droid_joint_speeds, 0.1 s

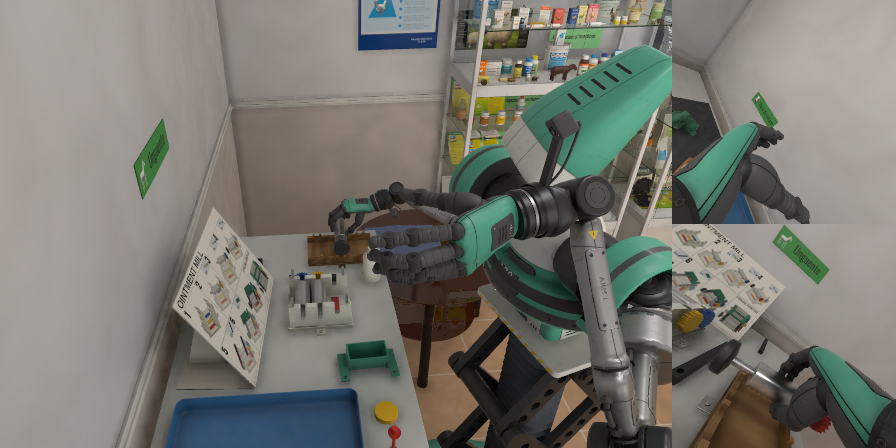R joints -26 16 68 96 87 -54 -60, 238 -654 93, 49 -12 -86, 83 -23 51, 33, tips 15 23 124, 24 71 125, 6 71 125, -10 42 56, -22 41 51. L joints 78 46 -17 126 43 -95 124, 459 193 672, 74 -66 -11, -66 -75 4, 96, tips 15 12 123, 21 -106 124, 4 -106 125, -13 -107 122, -28 -104 102. Torso joints 330. Base. Camera 684 649 986, -27 -80 -53, -95 33 -2

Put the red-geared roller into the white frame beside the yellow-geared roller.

[-0.08, -0.40, -0.08, 0.82, -0.23, 0.15, 0.43, 0.81, 0.000, 0.000, 0.000, 0.000, 0.000, 0.000, 0.000, 0.000, 0.000, 0.000, 0.000, 0.000, 0.000, 0.000, 0.000, 0.00, 0.00, 0.00, 0.00, 0.00, 0.00, 0.00, 0.00, 0.000, 0.000, 0.000, 0.000, 0.000, 0.000, 0.000, 0.000, 0.000, 0.000, 0.000, 0.000, 0.000, 0.000, 0.000, 0.000, 0.000, 0.000, 0.00]
